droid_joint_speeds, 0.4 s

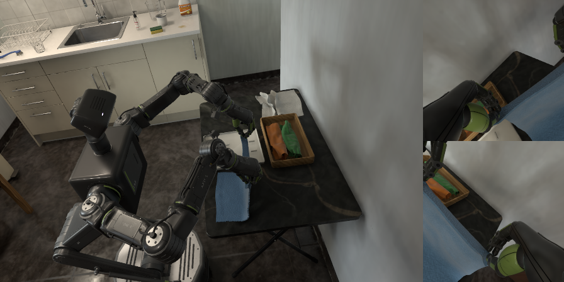R joints 105 36 -82 98 75 -82 53, 540 -107 222, 0 0 -100, 98 17 0, 2, tips 16 39 123, 23 56 125, 6 56 125, -10 43 56, -22 42 51. L joints 109 34 -83 95 77 -85 55, 542 113 243, -1 0 -100, -99 11 1, 0, tips 16 -45 122, 24 -52 124, 7 -54 125, -10 -43 56, -22 -42 51. Torso joints 253. Base. Camera 529 -786 1029, -10 74 -66, 99 0 -15

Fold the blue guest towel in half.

[-0.13, -0.07, -0.08, -0.21, -0.11, 0.18, -0.10, 1.00, 0.000, 0.000, 0.000, 0.000, 0.000, 0.000, 0.000, 0.000, 0.000, 0.000, 0.000, 0.000, 0.000, 0.000, 0.000, -0.10, -0.06, -0.14, -0.19, -0.08, 0.22, -0.09, 1.00, 0.000, 0.000, 0.000, 0.000, 0.000, 0.000, 0.000, 0.000, 0.000, 0.000, 0.000, 0.000, 0.000, 0.000, 0.000, -0.003, 0.000, 0.000, 0.000]
